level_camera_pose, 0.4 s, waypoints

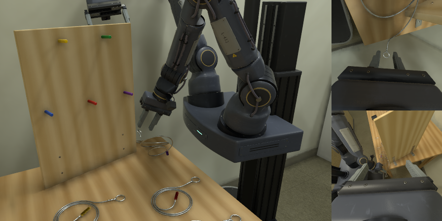R -184 89 971, 31 64 -70, -94 12 -31, 110. L -73 429 930, -45 89 6, -86 -41 -30, 36. Camera 474, 0 37 93, 100 0 0
R454522493531564430406512469110 L482607482455589506414459470036

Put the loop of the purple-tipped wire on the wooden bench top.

L481609482455589506414459470015
